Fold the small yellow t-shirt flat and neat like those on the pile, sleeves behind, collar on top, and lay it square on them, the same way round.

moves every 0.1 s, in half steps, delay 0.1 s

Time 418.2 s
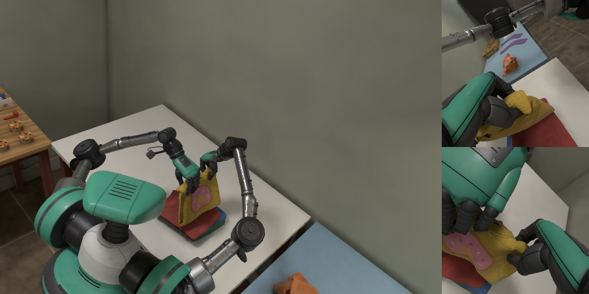C538 R532741507511599491423514562007t516537623i520560626m505559626r487552622l472553609e563720422 L512741481513598489424517562005t515463623i520442627m502444626r488449623l472449610e415737509

hold
hold
hold
hold
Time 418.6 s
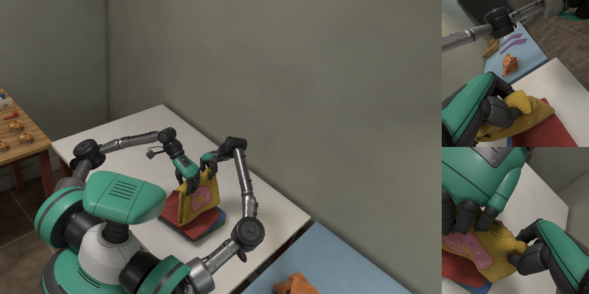C538 R532741507511599491423514562007t516537623i520560626m505559626r487552622l472553609e563720422 L512741481513598489424517562005t515463623i520442627m502444626r488449623l472449610e415737509

hold
hold
hold
hold
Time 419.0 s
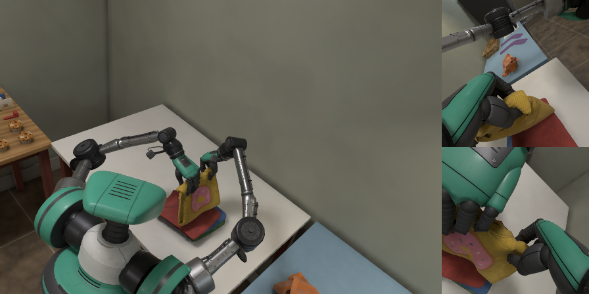C538 R532741507511599491423514562007t516537623i520560626m505559626r487552622l472553609e563720422 L512741481513598489424517562005t515463623i520442627m502444626r488449623l472449610e415737509

R504500494 L504500494
R508500490 L510500490
R512500486500498500500 L514500486500498500500
R514500486 L514500484
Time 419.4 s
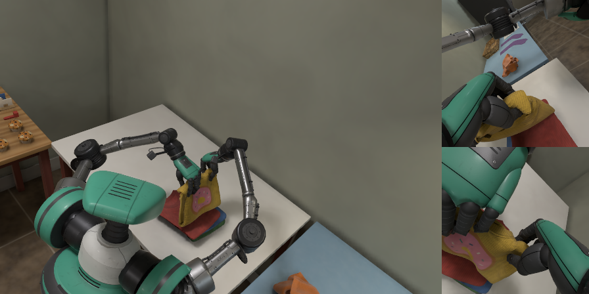C538 R533741505511599491423514562007t516537623i520560626m505559626r487552622l472553609e564720421 L513741480513599489424517562005t515463623i520441627m502444626r488449623l472449610e416737509

R514502486500498500500 L514500484
R514504486 L514502484500498500500
R512504486500498500500 L514504484
R512504486 L512504484500496500500
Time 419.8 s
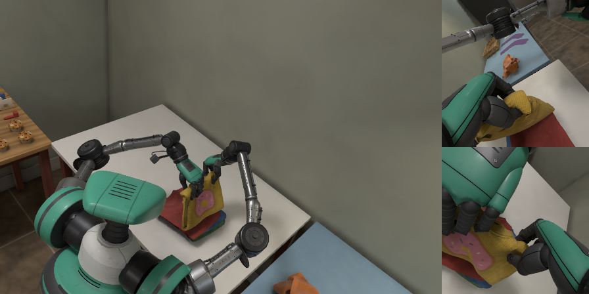C538 R536742502511599491422514561007t516537623i520560626m505559626r487552622l472553609e566721419 L516742476513599489423517561005t515463623i520442627m502444626r488449623l472449610e419737509

R510506488500498500500 L512506486
R508508490 L510508488
R508510492500498500500 L508508490500498500500
R506512494 L506510492
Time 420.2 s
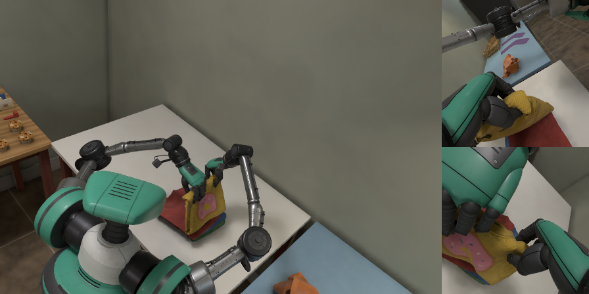C538 R538744500511599491421514560007t516537623i520560626m505559626r487552622l472553609e568723416 L519744474513599489422517560005t515463623i520442627m502444626r488449623l472449610e421737509

R502514498500498498500 L502512494
R500518500 L500516496502498500500
R500522500 L500520500
R500526498 L500524500
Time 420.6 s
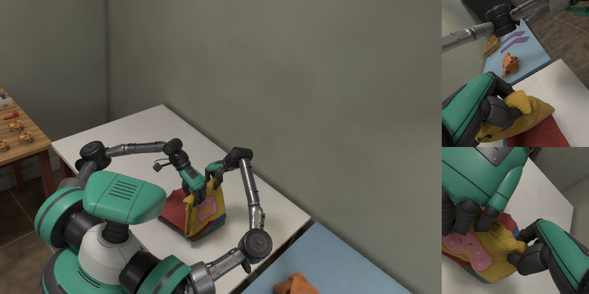C538 R539747499512599491421515559007t517537623i520560626m505559626r487552622l472553609e569724415 L519747473513599490421517559005t515463623i520442627m502444626r488449623l472449610e421738509

R500524500 L500524498500500502500
R498520502 L498524498e494502500
R494514504 L496518502502500502500
R488512506e498498502 L490514506502498502500
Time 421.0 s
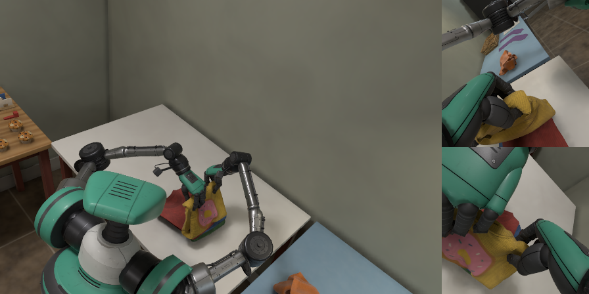C538 R538752500512599491421515559007t517537623i520560626m505559626r487552622l472553609e570727415 L519752473512599490421516559005t515463623i520442627m502444626r488449623l472449610e420740509

R482510510 L484512508502498502500
R480510512502500502500 L480510512502500502500
R480510514 L478508512502500502500
R482510514502500502500 L478510512502500504500
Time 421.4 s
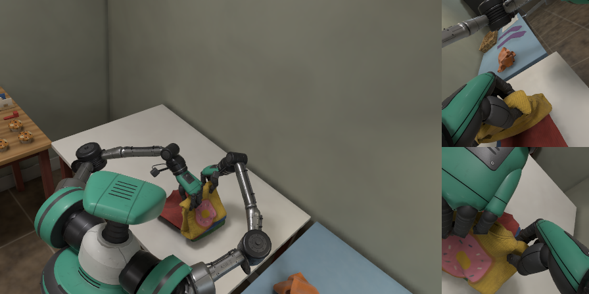C538 R535755502511599492420513559007t517537623i520560626m505559626r487551622l472553609e569727416 L516755475511599492421514559005t515463623i520442627m502444626r488449623l472449610e417741509

R482510512502500502500 L482510512
R484510510 L484510510502500502500
R488510508502500502500 L484512508502500502500
R488510506502500502500 L486512508502500502500
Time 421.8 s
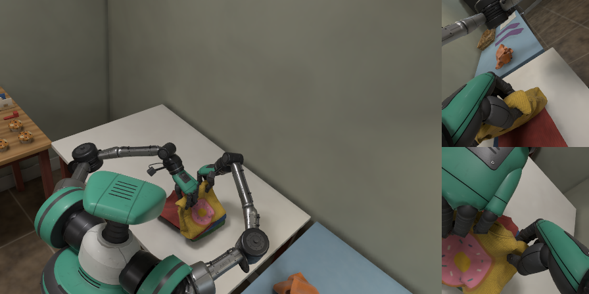C538 R531757505510599493420512559007t517538623i520560626m505559626r487551622l472553609e568728418 L512757478510599493421512560005t515463624i520442626m502444626r488449623l472449610e413742509

R488510506502500504500 L488510508502498504500
R490510506 L490510506
R492510506502500502500 L490510504502500502500
R492510506502500502500 L490510504502500502500
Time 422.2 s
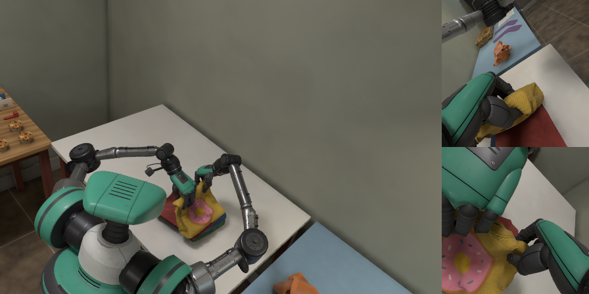C538 R529760506508600494420510559007t517538623i520560626m505559626r487551622l472553609e568730419 L510760480508600494420510559005t515463624i520442626m502444626r488450623l472449610e410743509

R492508506502500502500 L490510504502500504500
R494508504 L492508504
R494508504502500502500 L494508504
R496506502 L494506502502500502500
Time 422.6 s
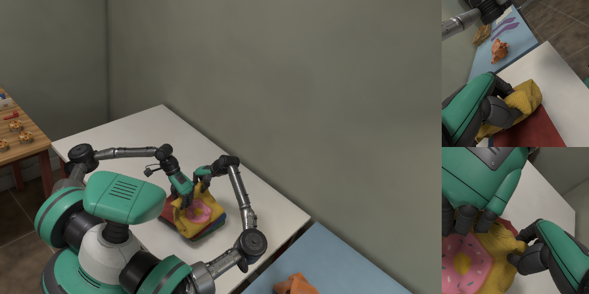C538 R527762507506600495420508559007t517538623i520560626m505559626r487551622l472553609e567731420 L508762481506600495420508560005t515463624i520442626m502444626r488450623l472449610e409743509

R498502502
R500500500
L500500500
hold
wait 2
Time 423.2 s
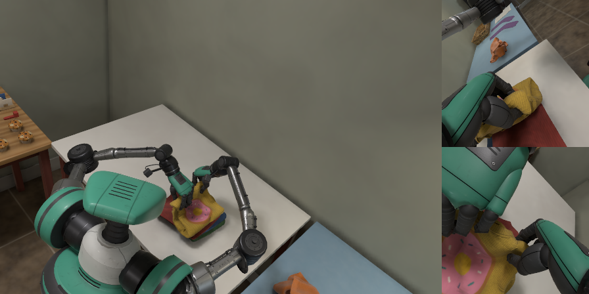C538 R527763508506600496420507559007t517538623i520560626m505559626r487551622l472553609e567732420 L507763481505600496420507560005t515463624i520442626m502444626r488450623l472449610e409744509

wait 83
R496502502 L496502500
R494506504502502502500 L494504502
R492508504 L492508504502500502500
R492508504502500502500 L492510504502498504500
R492510506502500504500 L490510504502498504500
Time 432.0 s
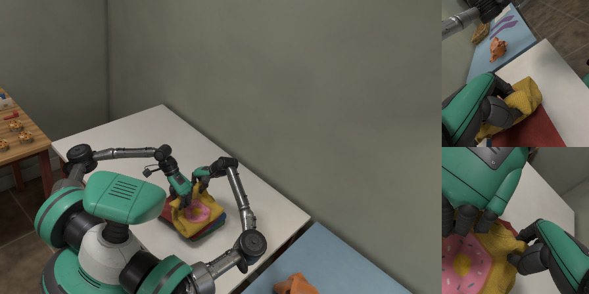C538 R526764508505600496420506560007t517538623i520560626m505559626r487551622l472553609e567733420 L507764482505600496420506560005t515463624i520442626m502444626r488450623l472449610e408744509

R492512506502500504500 L490510506502500504500
R490514506504500504500 L490512506502500504500
R490514506e500504500 L490514506504500504500
R490514506502500504500m500484493e500504498 L490516504504500504500
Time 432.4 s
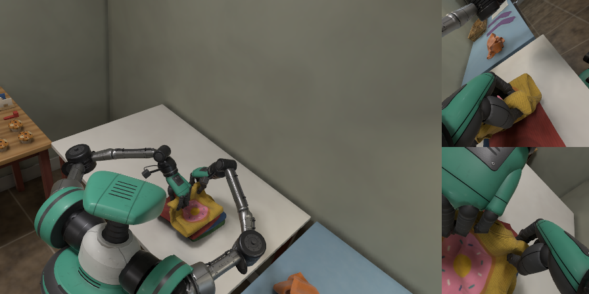C538 R524766510502600498420503560007t517538623i520560626m505559626r487551622l472553609e567735421 L505766483502600498420503560005t515463624i520442626m502444626r488450623l472449610e406744508

R490514506502500504500 L490516504
R492518506504500504500l500499500 L490516506502500504500
R492518506504500504500 L490516506504500504500
R492516504502500504500t504538479 L492516504504500504500
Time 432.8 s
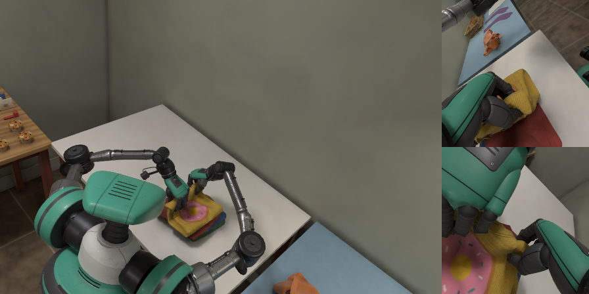C538 R522770511500600500420500560007t517538623i520560626m504559627r487551622l472553609e567737421 L502770485500600500420500560005t515463624i520442626m502444626r488450622l472449610e405745508

R492516504502500504500 L492516502502500504500t506460478
R492516504504500504500 L492514504502498504500e494496500
R494514504i500473488 L494514504502498504500e494494500
R496512504502500502500 L494514502502500504500l500501500
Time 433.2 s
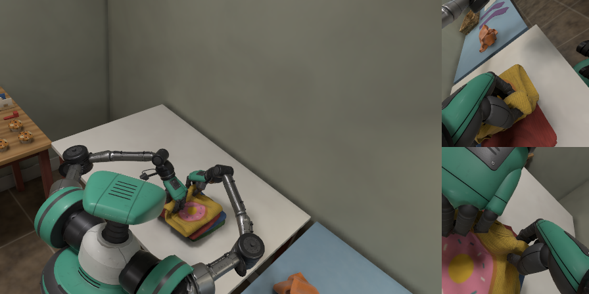C538 R520774513497600502420496560007t517538623i520561626m504559627r487551622l472552609e567740421 L501773486497600502420496560005t515463624i520442626m502444626r488450622l472449610e404745508

R496512502502500504500 L494512502
R496512502 L494512502502500502500
R498510502 L496510502i499527488
L498506500502500502500
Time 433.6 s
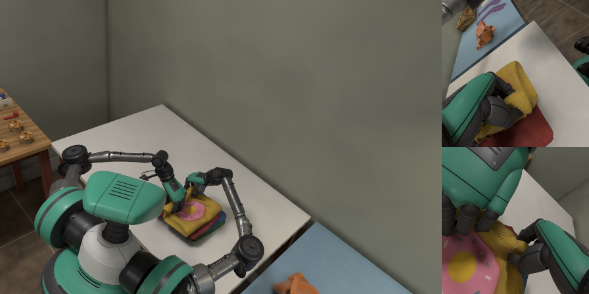C538 R519776513495600504420494559007t516538623i519561626m504559627r487551622l472552609e567742421 L500776487495600503420494560005t515463624i520442626m502444626r488450622l472450610e403745508

R500504500
Lm502514494
hold
Li497527487
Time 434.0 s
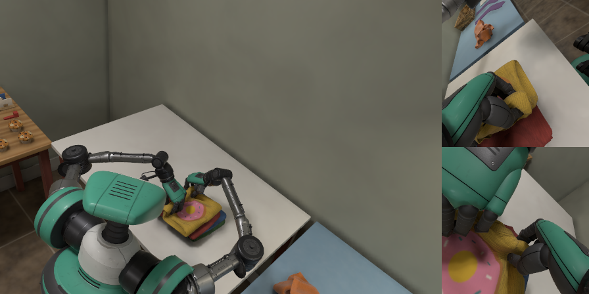C538 R519777513495600504420494559007t516539623i519561626m504560627r487552622l472552609e567742421 L499777487494600504420493560005t516463624i522442627m502445626r488450622l472450610e403745508

Ll500501500
Lt505459477
hold
Li496527487
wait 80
Lt505459478
R500496500t503530486i501480492m501490495r500504501l498505502 L500496500t503466485i497520492m503507496r500500499l498495501
R500492500t499500501i502505501m500512501r499520503l496521503 L500492500t500497500i498493501m502485501r498478503l495478503
R500488500t499467503i501532501m500534500r499539502l498540498 L500488500t499533502i499470501m501467501r499459502l497461499
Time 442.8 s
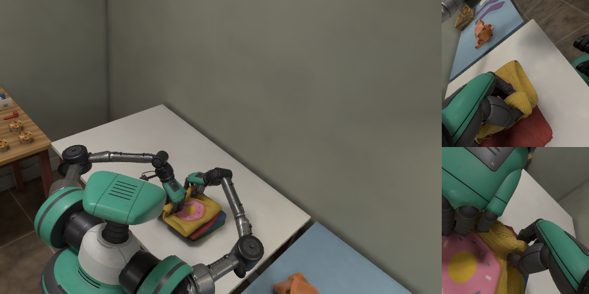C538 R519776513495600504420494559008t517538624i521561627m504561627r487555623l471556611e567742421 L499776487494600504420493560006t516463624i521441627m503443626r487447623l471447610e403745508

R500486502t499457501i499536499m500537498r500540499l502540493 L498486500t500543501i500464500m501464500r500460499l502459494
R496490502t499456497i499533496m501527497r502526497 L496490502t500544497i500465496m501474499r502475497
R494496502t499479497i500514497r502513497l503510495 L494496504t500520497i500483497m500484498r501487497l503488495
R492498504502500500500t500494498i500503499m500503499 L494498504t500505498r501493498l502495497
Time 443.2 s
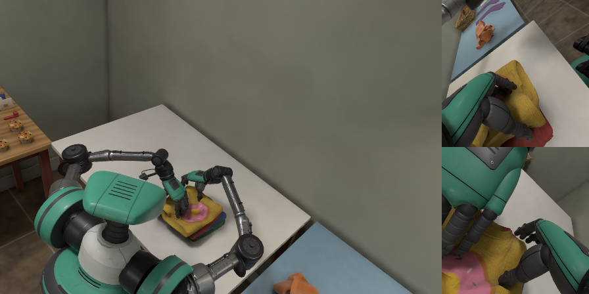C538 R518774514495600504420494559092t515494625i521602626m504600626r487598623l471599605e567741421 L499774487494600504420493560088t515507625i521402627m504405627r487404623l471403606e403745508

R492498506t500501500r500503499 L494498504t500499500i500498499m500496499r500496499
R492496504 L492498504
R494496504 L492498504l500499500
R492498504 L492498506
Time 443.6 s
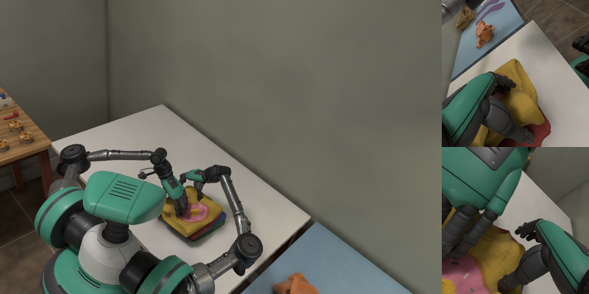C538 R517774515495600504420493559093t515493624i521601625m504601625r488602622l472601604e566741422 L497774488494600504420493560094t515508624i521399625m504399626r488399622l472399604e402745508

R492498506 L492498506
R492498506 L492498504
R492498504 L492498504
R494498504 L494498504
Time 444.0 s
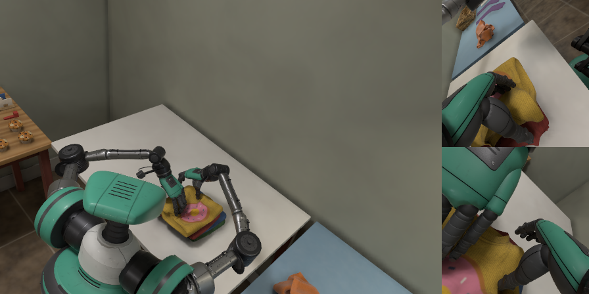C538 R515773516495600504420493559093t515493624i521601625m504601625r488602622l472601604e565741424 L496774490494600504420493560094t515508624i521399625m504399625r488399622l472399604e400745507

R494498504e496492504 L494498504
R492498504 L492498504
R492498504 L492496504
R492498504 L492498504
